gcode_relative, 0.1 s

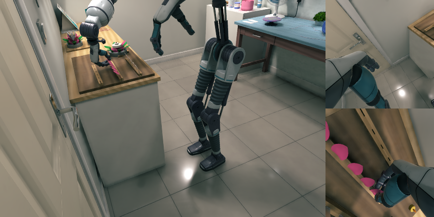R 581 -343 873, -66 -45 -60, 68 -2 -73, 7, tips 21 45 153, 33 73 154, 9 71 154. L 419 350 1148, -30 0 -96, -96 0 30, 119, tips 22 14 152, 30 -130 154, 6 -130 154. Base. Camera 780 1089 1398, -30 -77 -56, -91 41 -7

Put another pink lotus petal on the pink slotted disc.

T1 G91 G1 X0.0 Y0.0 Z0.0 A0.0 B0.0 C0.0 S0.9
T1 M100 (thumb) 0.1 1.8 0.0
T1 M100 (middle) 0.0 -1.2 0.0
